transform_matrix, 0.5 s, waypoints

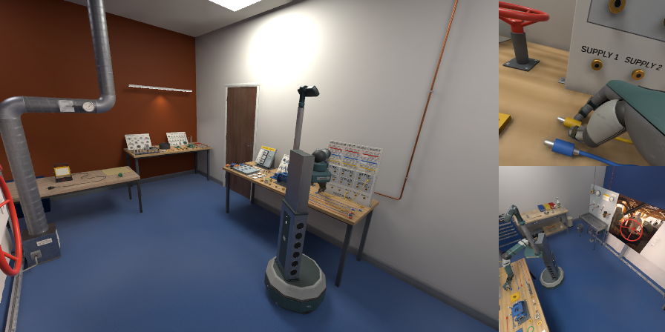R 455 486 795, -14 44 -89, 96 27 -1, 3, tips 15 33 124, 17 57 126, 7 44 68. Base. Camera -883 -1442 1711, 24 93 -28, 97 -23 5
matrix: -0.234 0.962 -0.139 0.455 0.855 0.271 0.443 0.486 0.463 -0.015 -0.886 0.795; gripper: 0.003; thumb: 0.015 0.033 0.124; index: 0.017 0.057 0.126; middle: 0.007 0.044 0.068
base: 0.000 0.000 0.000

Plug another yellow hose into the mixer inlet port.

matrix: -0.233 0.963 -0.137 0.455 0.856 0.270 0.442 0.486 0.462 -0.014 -0.887 0.803; gripper: 0.000; thumb: 0.017 0.043 0.121; index: 0.018 0.048 0.122; middle: 0.007 0.044 0.063
